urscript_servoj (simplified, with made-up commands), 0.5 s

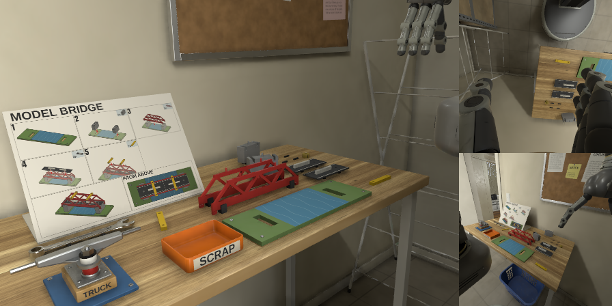R joints 88 12 45 106 -31 78 -151, 377 -349 362, 0 0 -100, 0 100 0, 152, tips 0 -92 176, 30 90 178, 0 90 178, -30 90 178. Torso joints 905. Camera -58 759 370, 73 -63 -27, -66 -75 -4
servoj([1.5338, 0.2069, 0.7901, 1.8515, -0.5440, 1.3551, -2.6402])
rq_move(0)
set_thumb([0.000, -0.092, 0.176])
set_index([0.030, 0.090, 0.178])
set_middle([0.000, 0.090, 0.178])
set_ring([-0.030, 0.090, 0.178])
set_torso([0.905])

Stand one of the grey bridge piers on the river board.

servoj([1.5316, 0.2067, 0.7881, 1.8528, -0.5430, 1.3538, -2.6399])
set_torso([0.854])
